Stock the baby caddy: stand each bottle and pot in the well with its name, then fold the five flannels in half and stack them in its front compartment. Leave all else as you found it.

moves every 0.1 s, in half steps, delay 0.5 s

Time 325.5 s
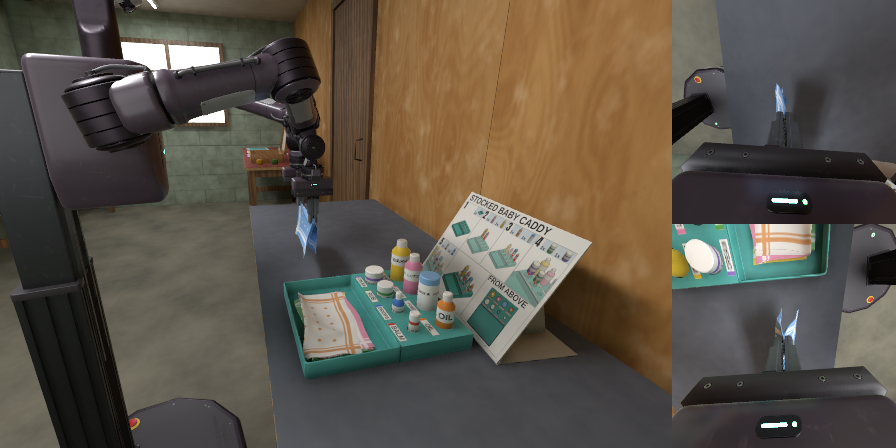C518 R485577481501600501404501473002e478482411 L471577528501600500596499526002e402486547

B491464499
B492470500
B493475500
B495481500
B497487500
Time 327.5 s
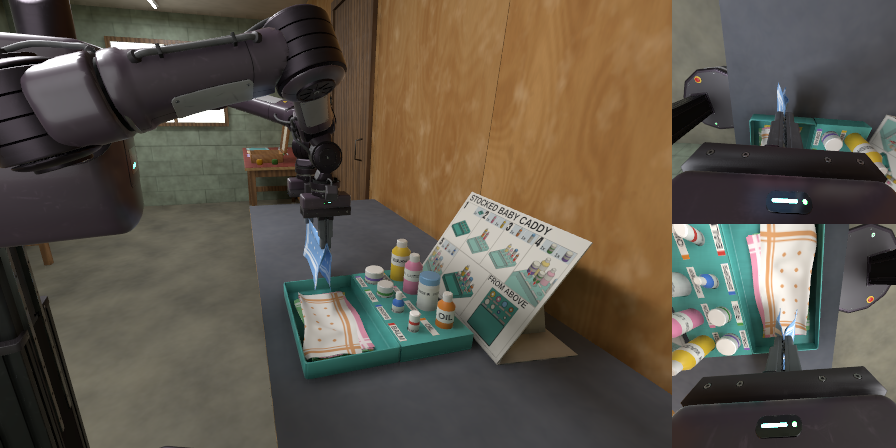C518 R493577440500600500404501474002e487482369 L480578487501600500597499526002e411486506

hold
hold
hold
hold
R505498491 L505498491
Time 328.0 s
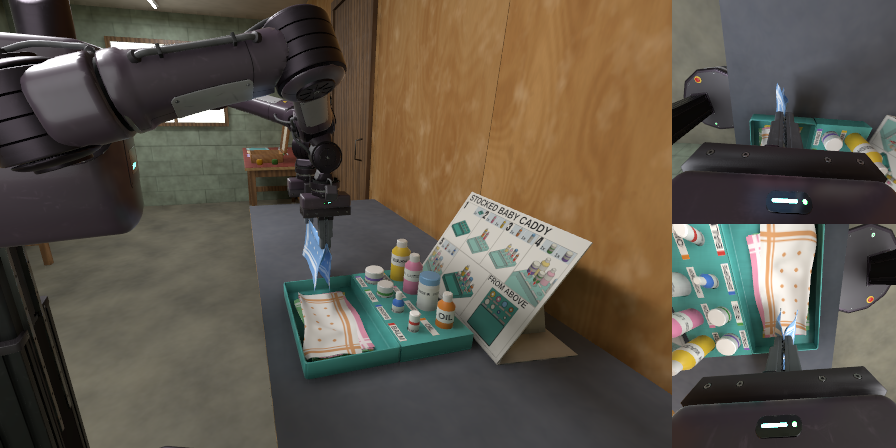C518 R493577440500600500404501474002e487482369 L480577487501600500597499526002e411486506

R511498483501500498500 L511498483501500498500
R515498474 L515498474
R520498468500500497500 L520498468501500498500
R525498461501500496500 L524498463501500496500
R531498458 L528498458
R534498453501500496500 L534498453501500496500
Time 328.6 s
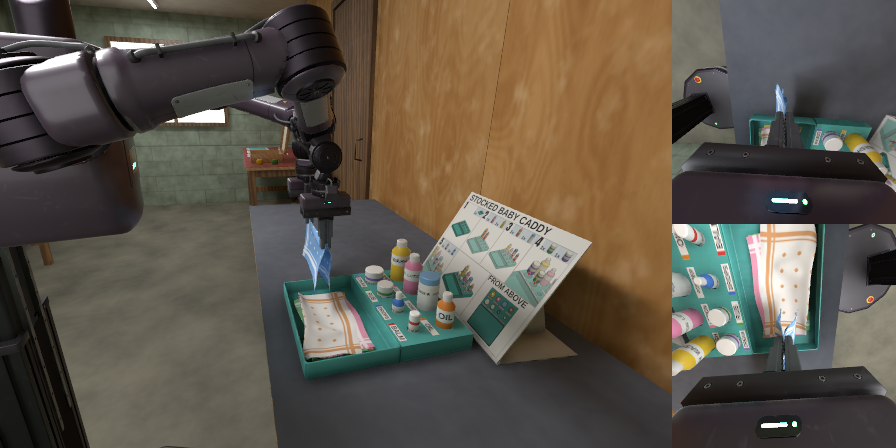C518 R494577439501600500404501474002e487482368 L481577486501600500596499526002e412486505

R537500450 L537496450502500494500
R537500447501500496500e505494461 L538498449
R537498447501500496500e504494460 L537498450501500496500
R537498447501500496500e503498461 L535498449502500494500
R537498450501502496500e501498463 L537498450502500494500
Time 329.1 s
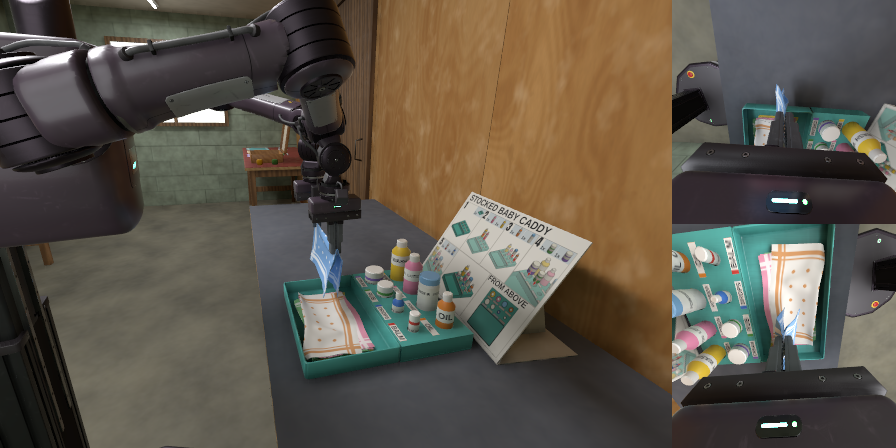C518 R501577430503600501404503474002e490481358 L488577477504600501596496526002e419487499

R534500453501502496500 L534500453501500496500
R531504458501500493500 L531504458501500496500
R528514468502500491500 L526514470502500491500
R522522479503500490500 L522522479503500487500
R515532491503500487500 L513530493503500487500
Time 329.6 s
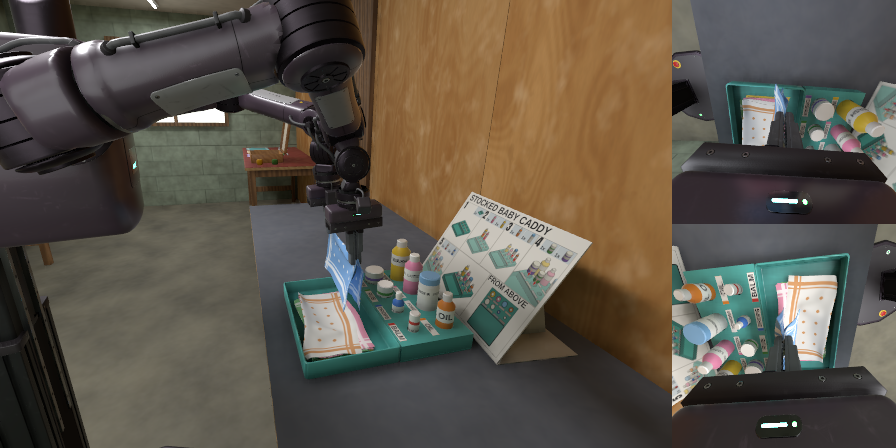C518 R512577416507600502404507474002e491480346 L499577463508600502596492526002e429488489

R507536498503500487500 L507534501503500487500e502514501
R503532502501500488500 L502532504503500490500
R499528502502500491500 L500528503503500490500
R494526498502500491500 L496528499502500491500
R490524497502500491500e505528494 L490526500502500491500
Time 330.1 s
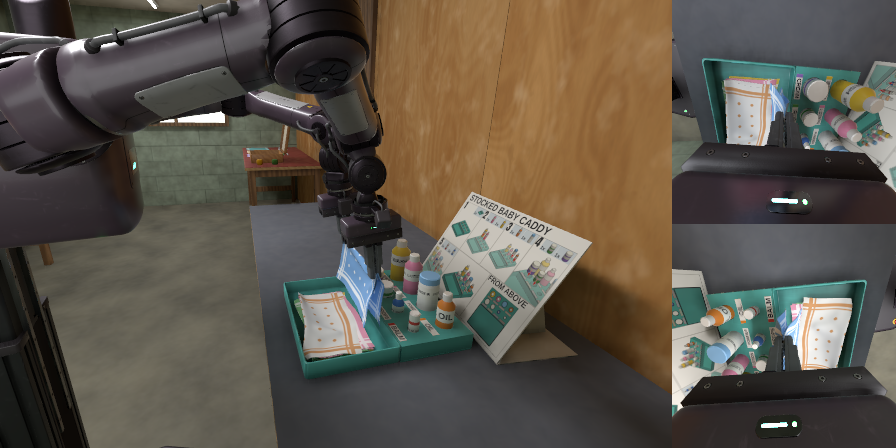C518 R521581407514599505404515475002e491482339 L508581454515599504595484526002e433492484

R484520495502500491500e505530491 L482518496502502491500
R478514495503500492500 L477514494502500491500
R475510496503500492500 L472512496503500492500
R472510493501500493500 L472510496502500494500
R474510495501500493500 L474510495501500493500
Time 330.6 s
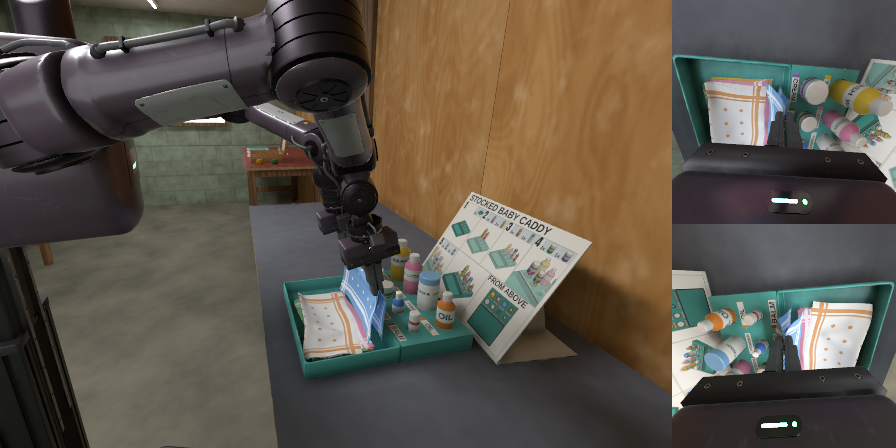C518 R521590407523597506406524475002e492488338 L508590454524597506593475525002e432495486

R477510494502500491500 L477510494502500491500
R481508495 L481508495502500494500
R485504496501500496500 L485504496501500496500
hold
hold
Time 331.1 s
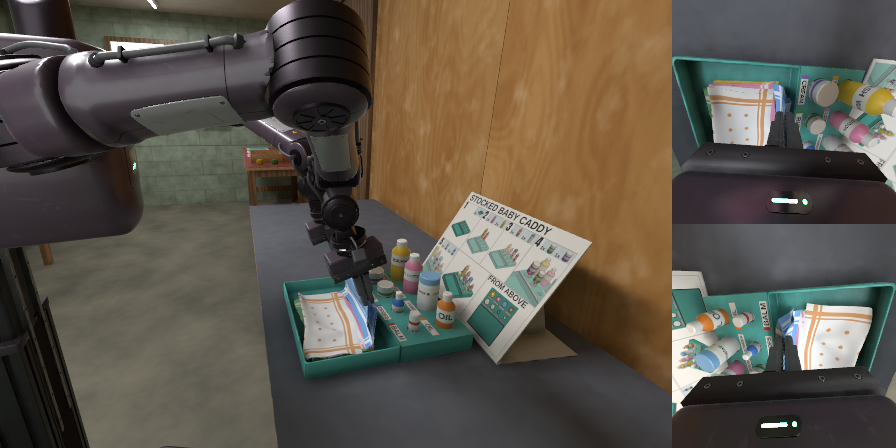C518 R515595405530595508408531475002e493491335 L503594453531595508592468524002e429497491

hold
hold
R497498500
R496498502 L496498502
hold
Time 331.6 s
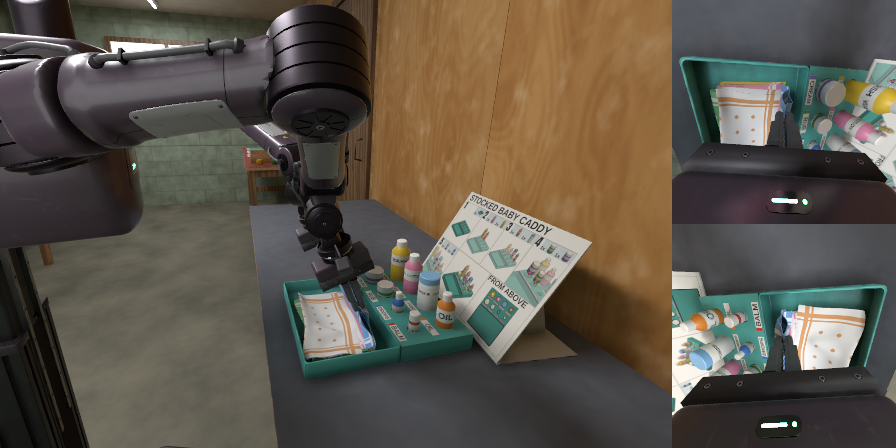C518 R512596404534594510410535475002e493491335 L499596452535593509590464524002e427498493

hold
hold
hold
hold
R491494498 L490496497
R482492496 L482492496
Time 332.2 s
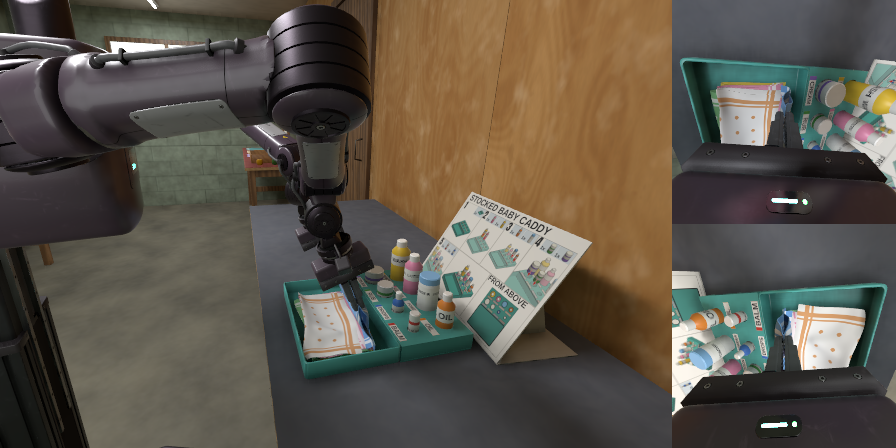C518 R512596405534594509410535475002e493491335 L499596452535593509590464524002e427498493

R478492495500502500500 L478490495499500502500
R477492494499500502500 L477492494
R478494495500500500500 L478496495500500500500
R479498494 L478500495502500497500
R479502494501500496500e501498506 L481502495502500494500
R481504495501500493500 L481504495502500494500
R481504498502500494500 L482504496501500496500
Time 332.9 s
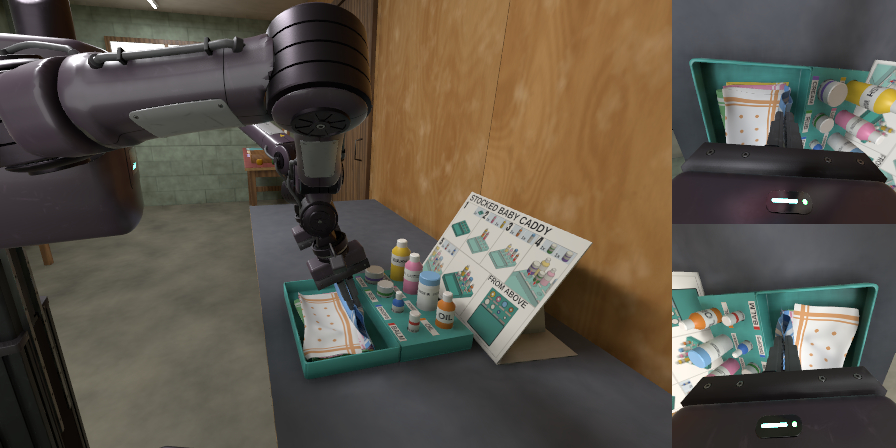C518 R509595404534594509409535476002e493491334 L496595451534594509590465524002e426497494

R485504496501500496500 L484504498501500496500
R491502498
R496500499
hold
hold
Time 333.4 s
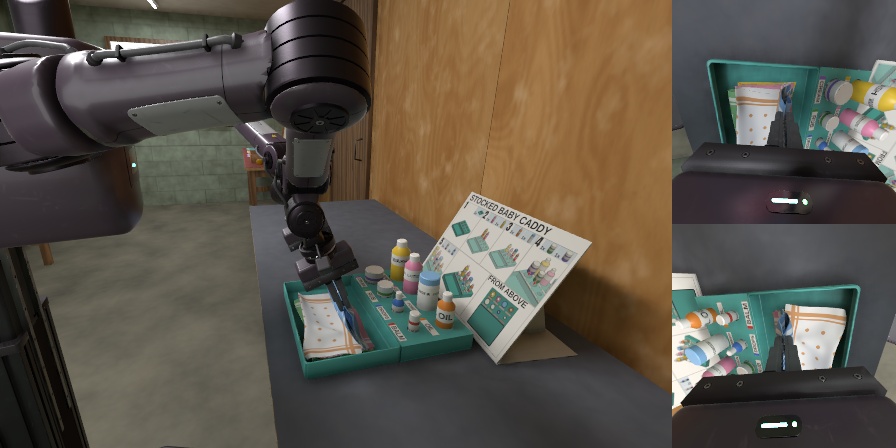C518 R504596403537593510411538476002e493491335 L491595450537592510589461524002e424497496

hold
hold
hold
R494504498502500494500 L494506498502500494500
R490512497503500490500 L490512497503500490500e500504500
R487516497503500487500 L487516497503500487500
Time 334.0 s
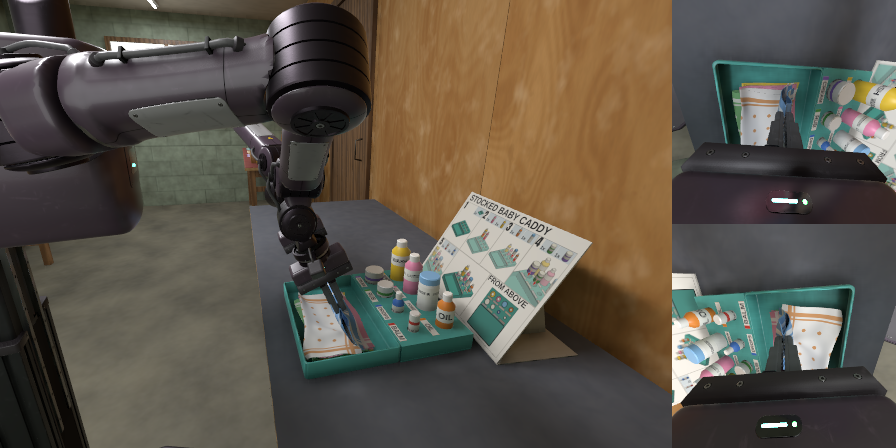C518 R502596402538592510411539476002e493491335 L489596450539592510589460524002e424498497

R487518497504500485500 L488516499504500485500
R485518496504500485500 L486520499504500485500
R487516497504500485500e503530510 L487518497504500485500
R487518497504500485500e502538507 L485518496504500485500
R485518496504500485500e501538508 L487516497504500485500
R487516497502500484500e503540512 L487516497502500484500
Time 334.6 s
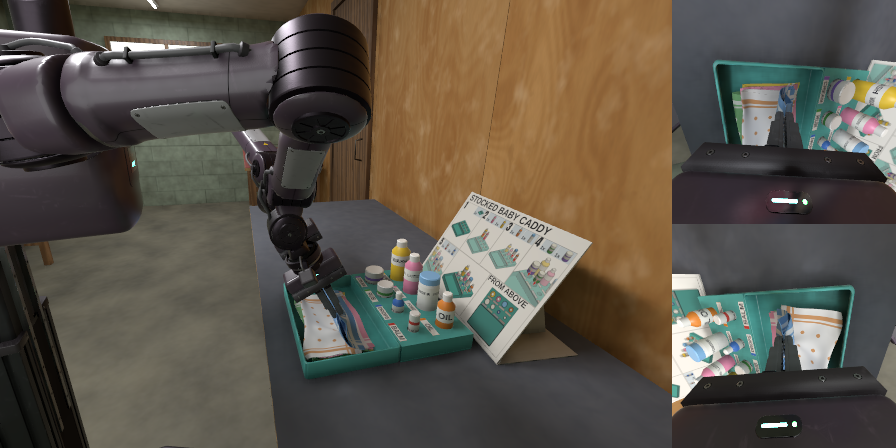C518 R500600402546588513415548477002e493494337 L487600449547588513585452522002e424499497

R487516497502500484500e501540511 L486518499504500485500
R487518497504500485500e497540508 L487518497504500485500
R488518496504500485500e497538508 L488516496503500487500
R488518496503500487500 L488518496503500487500
R487516497504500488500 L487516497503500487500
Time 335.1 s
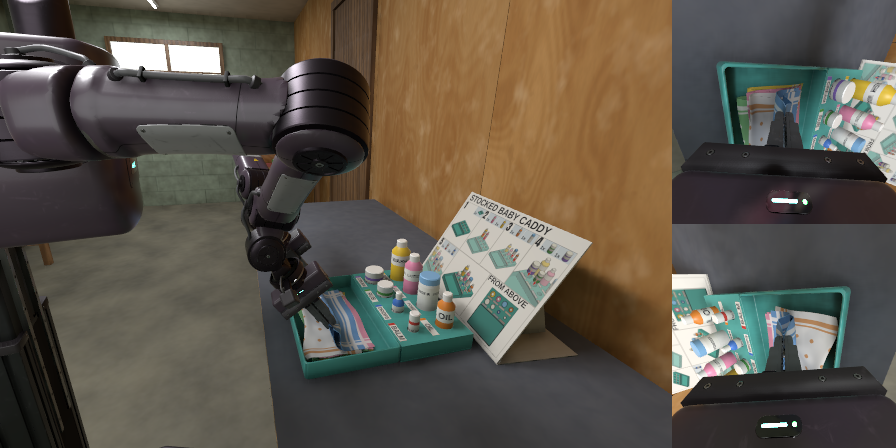C518 R497605401557580516422560479002e494503340 L484605448558580515577440521002e423504498

R487514497503500490500 L488514499503500490500
R490510497502500491500 L491510498503500492500
hold
L497500500500500497500
hold
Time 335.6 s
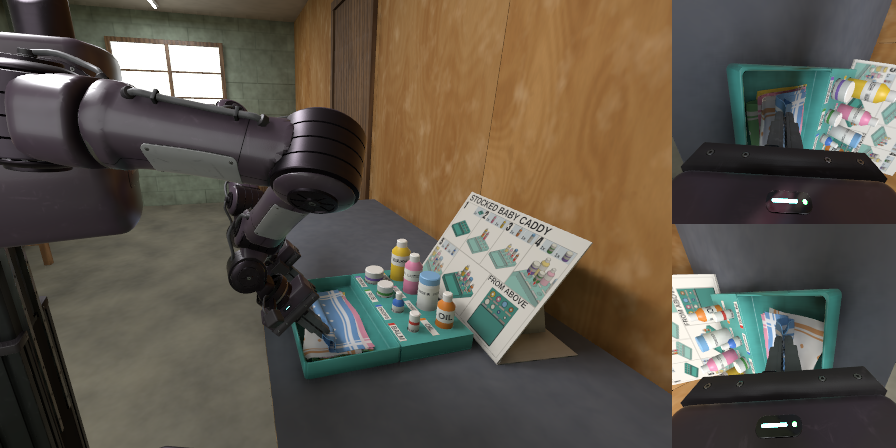C518 R494610400567572518431569482002e493513342 L481610448568572518569430519002e424507496

hold
R493498499 L494498498
R490496497 L490496497
R488496496 L487496497
R487496497 L488496499
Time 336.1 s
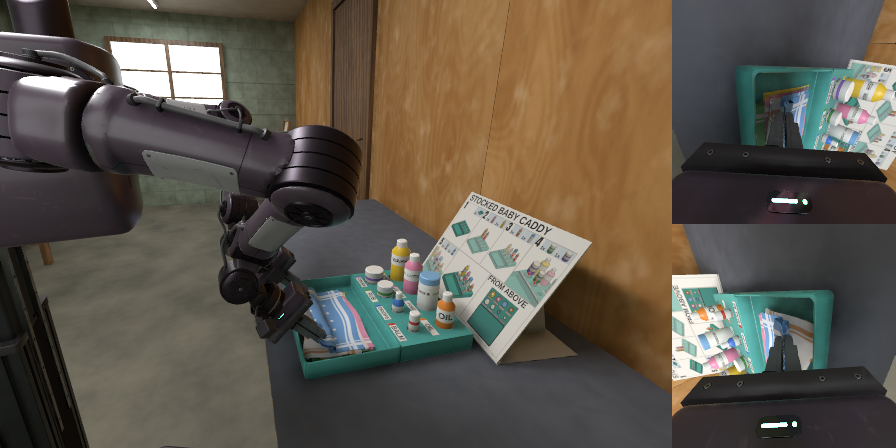C518 R493612400570569519433572482002e492516343 L480612447570569519566427518002e426507494

L493498499
hold
hold
hold
R498496499500500500512 L500498500500500500512
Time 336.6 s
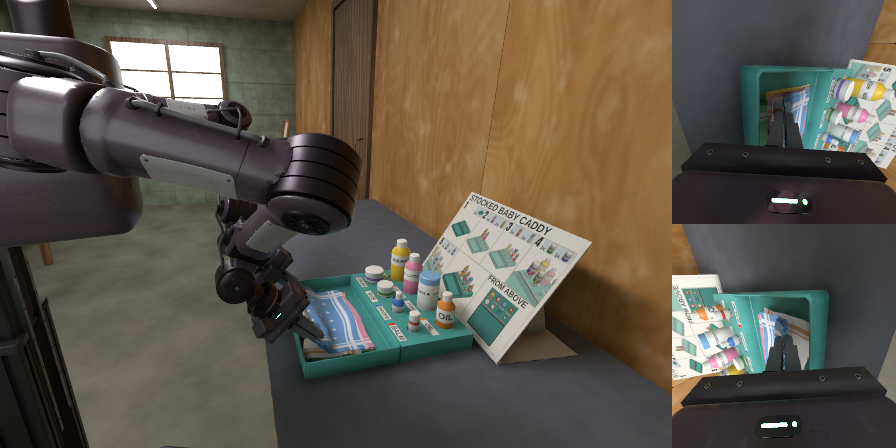C518 R491611399569569519433572482002e492519341 L478611447570569518566427518002e425507495

R500494500500500500524 L500496500500500500524
R502494501 L502494501
R502494501 L502494501
R502494501 L503494500
R500494500 L503494500
hold
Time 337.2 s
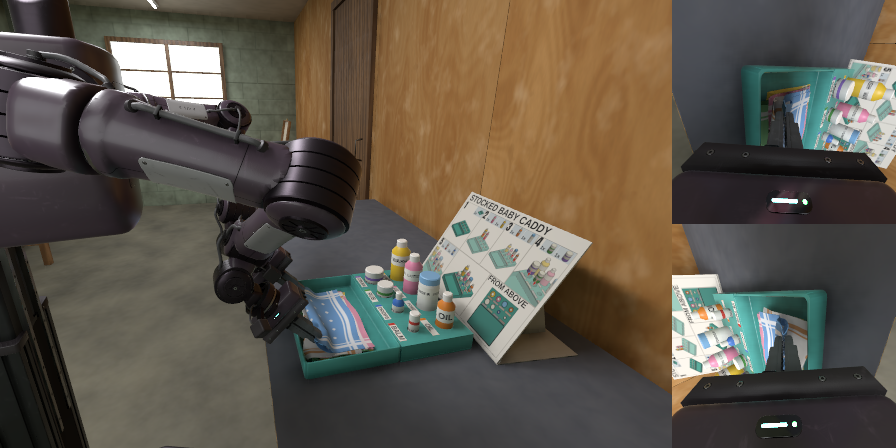C518 R491611399569569519433572482004e492519341 L478611447570569518567428518002e425507495

hold
hold
hold
R493494499 L492494497
R488488499 L488488496
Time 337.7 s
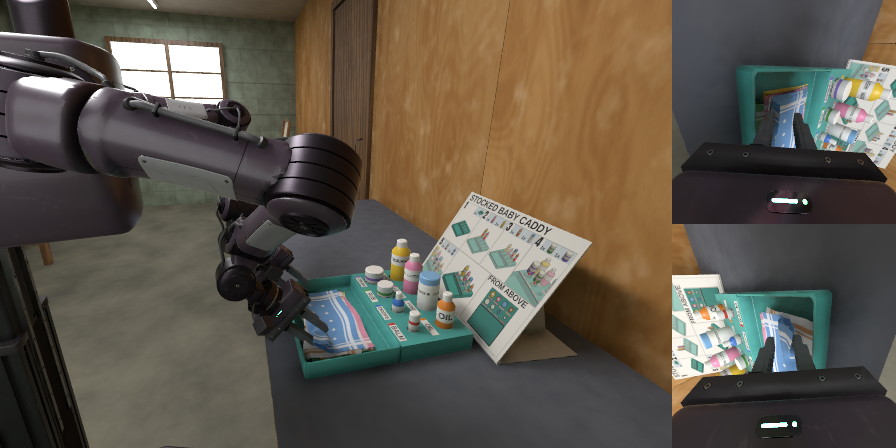C518 R492610399569569519433572482026e492518340 L479610447570569518566427518026e425507495

R484486498 L485486496
R484486498 L485486496
R484486498e482544468 L487488497
R484486498e477546461 L487488497
R487486497e476542463 L488486496
R488484499e473540463 L490484497502500501500
R487480500499500504500e465544457 L490484497499500504500
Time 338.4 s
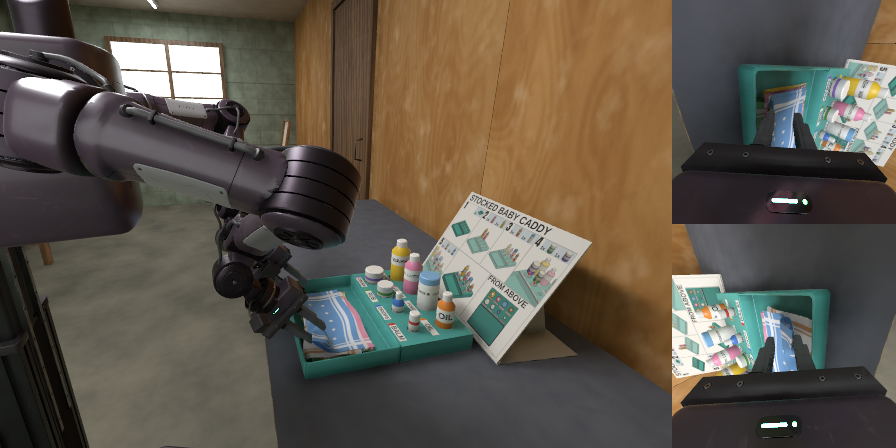C518 R490608399569570519433572482026e490524336 L477608446570569518566427518026e423507497

R489476501498500509503e458548454 L491480498498500509503
R489476504498500509500e445558457 L494478498497500510500
R492474504498500509500e431568458 L494478501497500510500
R495472503498498509500e414576467 L496476499498500509500
R497472500498500509521e397582475 L496476499498500509518
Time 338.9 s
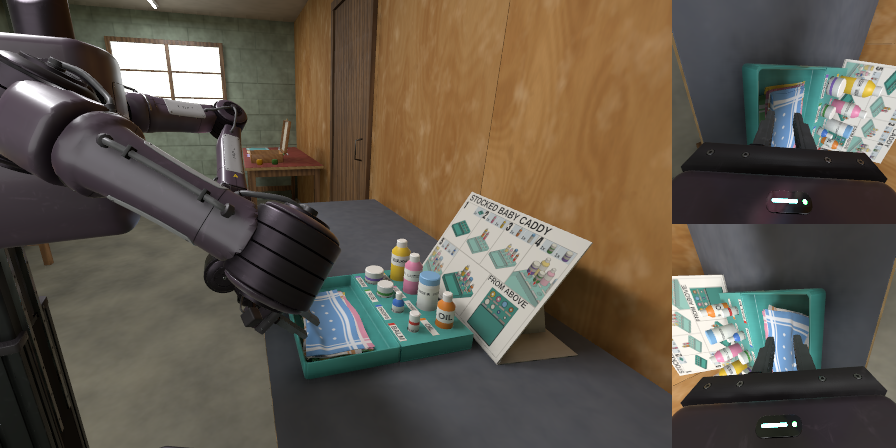C518 R487604398569570519432571482026e482537324 L474604446570569518567428518026e420508500

R501470496498500509500e377582492 L498474503497500510500
R504466495498500509500e365578516 L500472510497500510500
R505468491498502509500e362568539 L500472510499500512500
R506470489497502508500e369554562 L498472509499498512500
R506476489497500508500e402534560 L499476507498498509500
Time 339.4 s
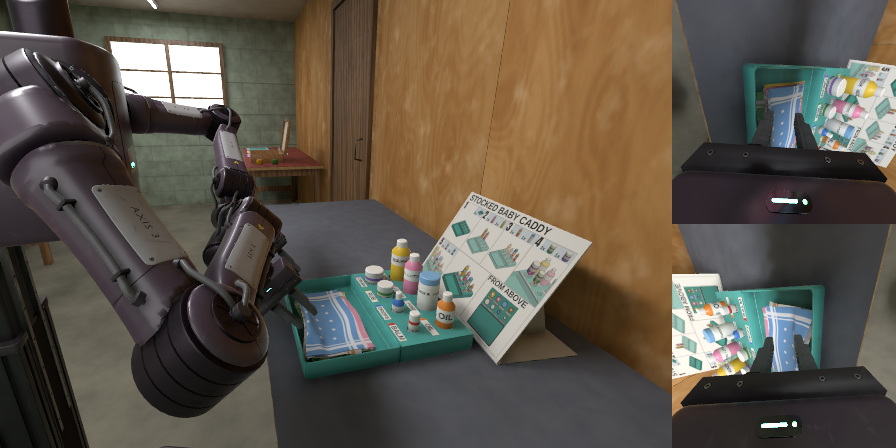C518 R486598399561577518426564480036e459557313 L473598445563576516573435520036e415510504

Re459510523 L499486504499500504500
R500494500e504496488
R501494498500500500533e507494485 L501496498499500502533
R508478493498502506500e456510542 L504482508497500508500
R513462487497502510500e418518604 L504464518497500513500
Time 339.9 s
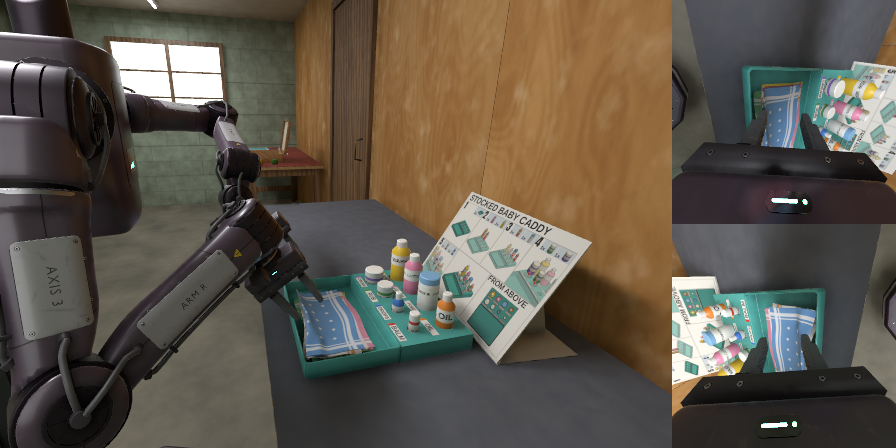C518 R487591396554583515420556479047e422574324 L473591448555582515580443521047e414505505

R511460486497500513500e430510611 L503460522497500513500
R505476491498500509500e476502547 L502476514
R501492496e508500486 L499492504500500503500
Re521500461 L500498497
Re522498459 L501498496500500500500
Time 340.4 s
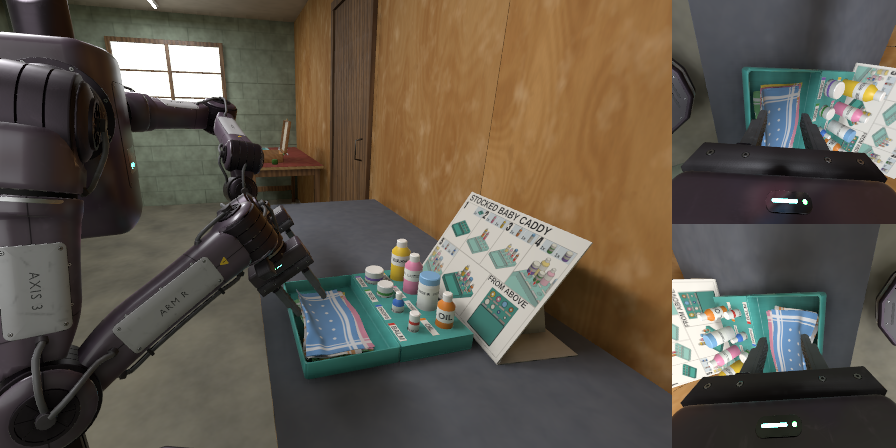C518 R489587395550586514417551478050e412575333 L474587449550585513583448522056e413502506

R505490494499500502521e510500497 L500490503498500503521
R511472489497500508500e496504560 L502474514498500509500
R511468489497500510530e495504583 L502468520497500510530
R507474491498500509500e503500564 L503474515498500509500
R503484492498500506500 L501484508498500506500
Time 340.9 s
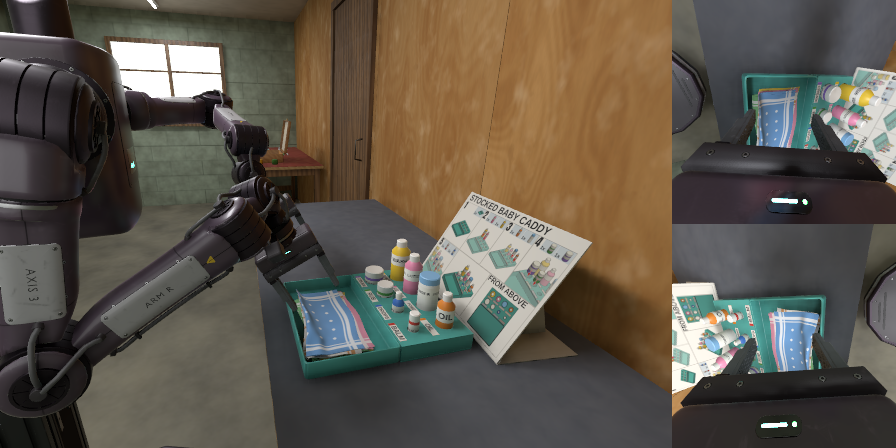C518 R490583393545588512414547478080e410575333 L474583452546588512585453522080e412500507

L500492500
hold
hold
hold
hold
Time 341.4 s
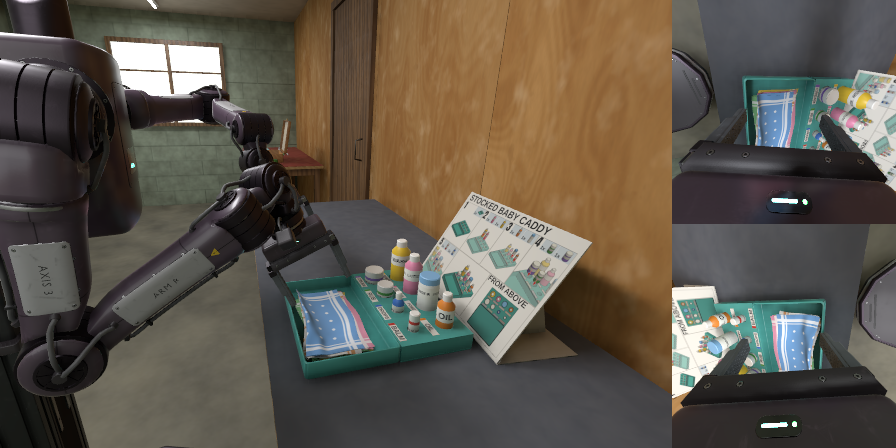C518 R493577391539592511411540476110e409576348 L475577456539591510588459523110e409496508

hold
L500500497
hold
hold
hold
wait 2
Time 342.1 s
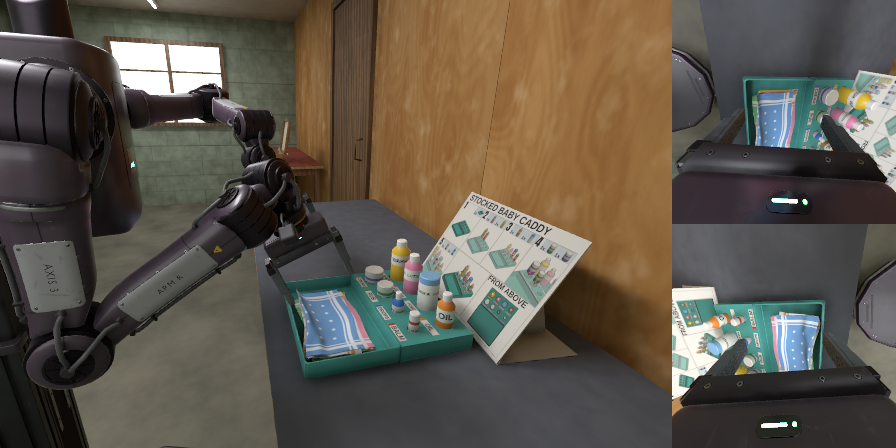C518 R493577391538592510411540476110e410576348 L475577456539592510589460524110e409496508

hold
hold
hold
hold
hold
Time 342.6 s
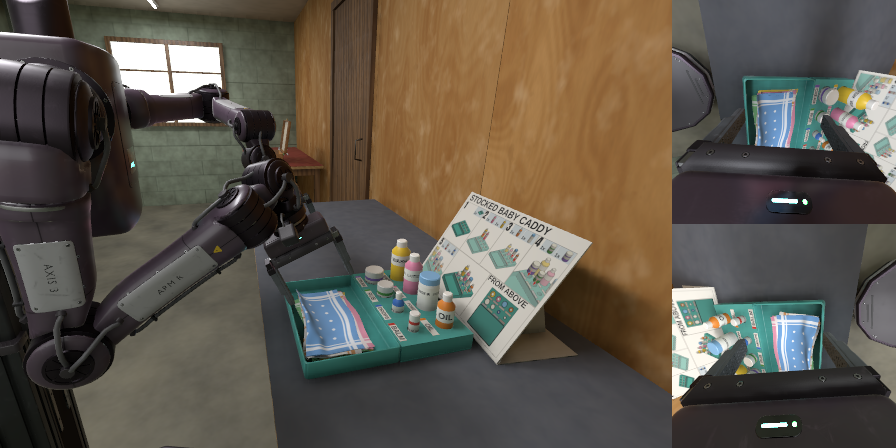C518 R493577391538592510411540476110e410576348 L476577456539592510589460524110e409496508

hold
hold
hold
hold
hold
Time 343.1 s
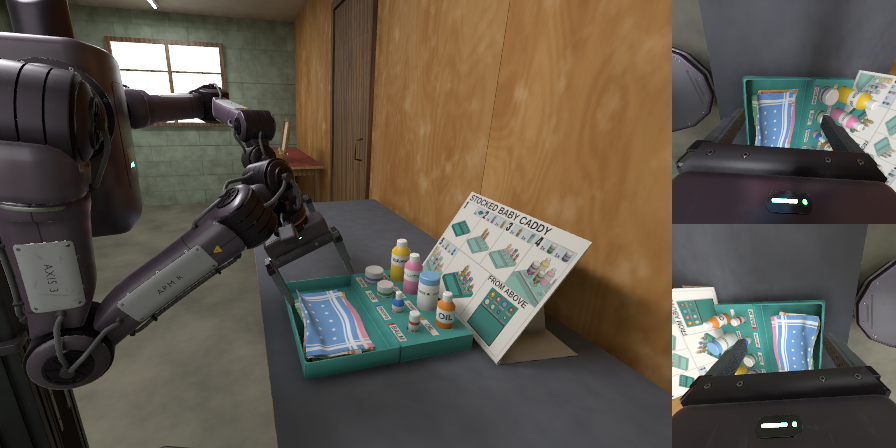C518 R493577391538592510411540476110e410576348 L476577456539592510589460524110e409496508

done
